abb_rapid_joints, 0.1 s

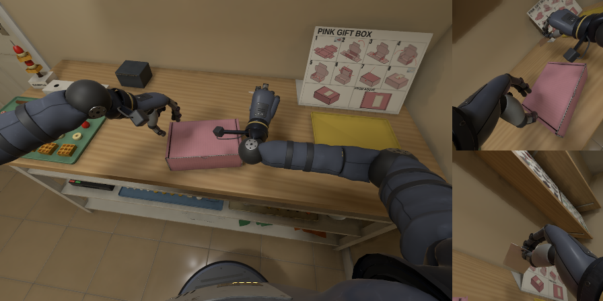R joints 51 35 -82 104 -44 -93 100, 626 -194 182, 83 -33 -46, 40 -23 89, 0, tips 15 43 124, 23 54 125, 6 54 125, -10 43 56, -22 42 51. L joints 71 50 -76 112 64 -50 27, 543 99 177, 7 -16 -98, -77 62 -16, 44, tips 15 -18 124, 24 -76 125, 6 -76 125, -10 -40 66, -21 -39 60. Torso joints 720. Base. Head -8 54. Camera 122 -10 602, 58 -8 -81, -14 -99 0
T_ROB_R: MoveAbsJ [51.0,35.3,-82.0,104.0,-43.8,-93.4,99.9], vmax, fine, tool0;
T_ROB_R: g_MoveTo 0.0;
T_ROB_R: Set_thumb [14.8,43.2,123.7];
T_ROB_R: Set_index [23.5,54.1,124.8];
T_ROB_R: Set_middle [6.2,53.6,124.9];
T_ROB_R: Set_ring [-10.0,43.3,55.7];
T_ROB_R: Set_little [-21.9,41.8,50.9];
T_ROB_L: MoveAbsJ [71.2,49.8,-75.6,111.9,63.7,-50.3,27.0], vmax, fine, tool0;
T_ROB_L: g_MoveTo 43.7;
T_ROB_L: Set_thumb [15.3,-17.6,124.1];
T_ROB_L: Set_index [23.7,-76.5,125.1];
T_ROB_L: Set_middle [6.4,-76.0,125.4];
T_ROB_L: Set_ring [-9.7,-40.1,66.4];
T_ROB_L: Set_little [-20.7,-39.3,59.5];
Set_torso [720.5];
Set_base [0.0,0.0,0.0];
Set_head [-8.0,54.1];

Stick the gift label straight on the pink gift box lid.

T_ROB_R: MoveAbsJ [50.5,35.4,-84.6,108.4,-46.1,-90.2,101.8], vmax, fine, tool0;
T_ROB_R: Set_thumb [15.1,56.3,118.7];
T_ROB_R: Set_index [21.8,46.3,121.7];
T_ROB_R: Set_middle [5.4,46.7,121.5];
T_ROB_R: Set_ring [-10.1,43.6,55.6];
T_ROB_R: Set_little [-21.5,41.8,50.8];
T_ROB_L: MoveAbsJ [73.1,46.8,-76.8,104.6,74.2,-48.9,10.7], vmax, fine, tool0;
T_ROB_L: g_MoveTo 44.3;
T_ROB_L: Set_thumb [15.3,-17.5,124.0];
T_ROB_L: Set_index [23.6,-76.9,125.6];
T_ROB_L: Set_middle [6.4,-76.2,125.5];
T_ROB_L: Set_ring [-9.8,-39.6,65.9];
T_ROB_L: Set_little [-20.4,-39.3,59.5];
Set_torso [719.5];
Set_base [-0.2,0.0,0.0];
